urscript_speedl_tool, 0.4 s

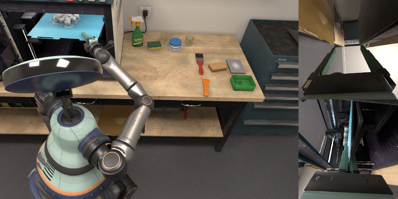R -307 659 1025, -56 4 83, 0 100 -5, 1. L -322 1320 883, 88 5 47, 5 -100 2, 80. Camera 1488, 3 74 67, 100 -5 0

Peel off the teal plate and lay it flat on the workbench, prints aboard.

speedl(in_tool([-0.001, -0.032, 0.000, -0.07, 0.00, 0.03]), a=5) # right
rq_move(255) # right
speedl(in_tool([0.000, 0.000, 0.000, 0.00, 0.00, 0.00]), a=5) # left
rq_move(0) # left
